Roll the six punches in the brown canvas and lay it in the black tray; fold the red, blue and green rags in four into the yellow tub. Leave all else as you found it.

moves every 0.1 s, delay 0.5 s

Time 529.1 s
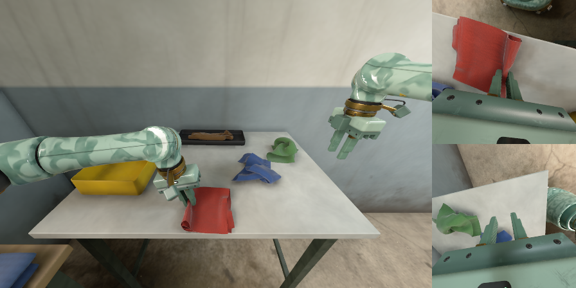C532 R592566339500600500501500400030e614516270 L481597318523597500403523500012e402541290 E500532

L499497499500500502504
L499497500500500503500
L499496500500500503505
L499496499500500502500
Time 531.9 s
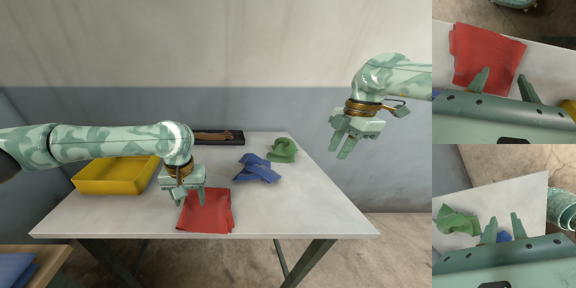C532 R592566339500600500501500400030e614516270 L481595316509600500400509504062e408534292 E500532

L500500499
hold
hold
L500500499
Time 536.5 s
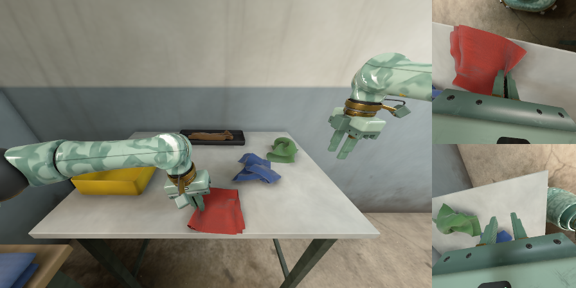C532 R592566339500600500501500400030e614516270 L489600316525597499403525505004e406543292 E500532

L500499500
L499497500500500502500
L498495501500499503500
L497492501500499504500
L496488502500499505500
L496486502500498506500
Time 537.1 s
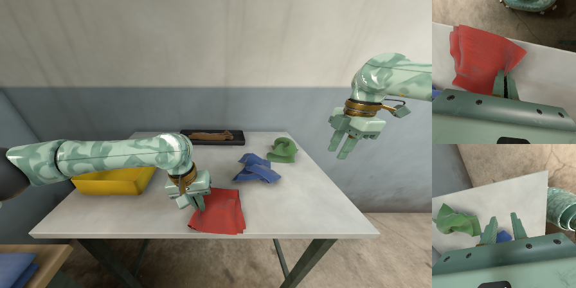C532 R592566339500600500501500400030e614516270 L489600316525597499403525505003e407543293 E500532

L497486502500498506500
L497486502500498506500
L497487501500499505500
L497488501500499504500
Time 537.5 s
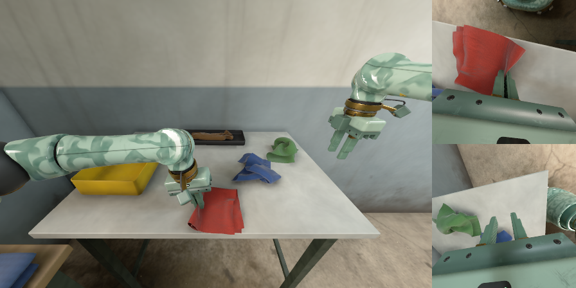C532 R592566339500600500501500400030e614516270 L488597316521598499402521504003e408540293 E500532

L498492501500499503500
L498495501500499502500
L499497500
hold
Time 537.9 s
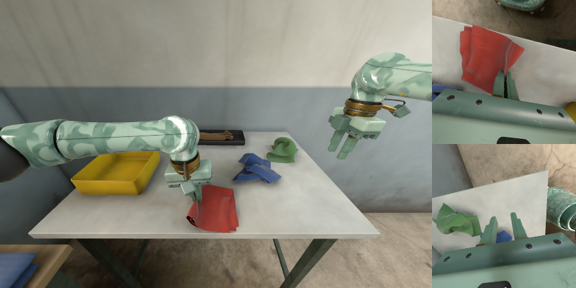C532 R592566339500600500501500400030e614516270 L487591317512599500401512501003e411533294 E500532

hold
hold
L500496500500500501500
L501492500
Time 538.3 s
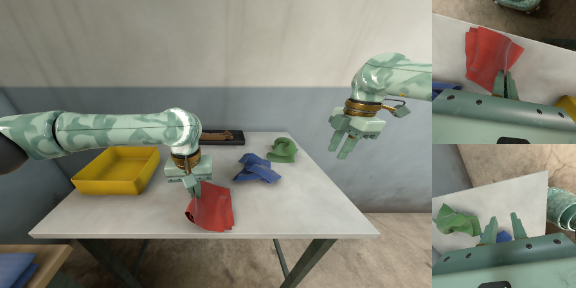C532 R592566339500600500501500400030e614516270 L486588318509600500400509500003e413530293 E500532

L501486501500500501500
L501482502500500502500
L501477503500500502500
L501475503500500502500
L499475505500500502500
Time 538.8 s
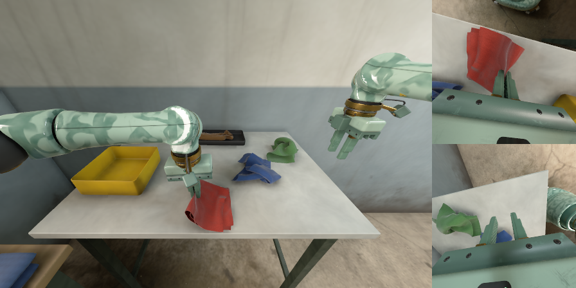C532 R592566339500600500501500400030e614516270 L486587318508600500400508500003e413529293 E500532

L497476506500500502500
L494478508500500502500
L491479510500500502500
L488480511500500502500
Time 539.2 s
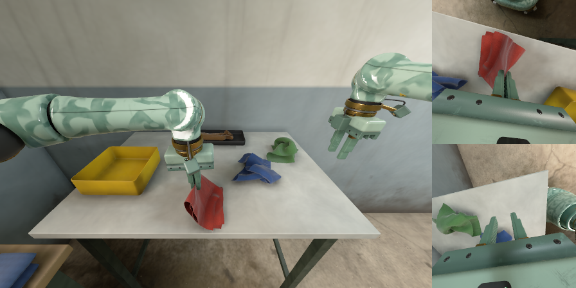C532 R592566339500600500501500400030e614516270 L486579319506600500400506500003e415524293 E500532

L485481512501500502500
L484483512
L483486513500500501500
L482488514
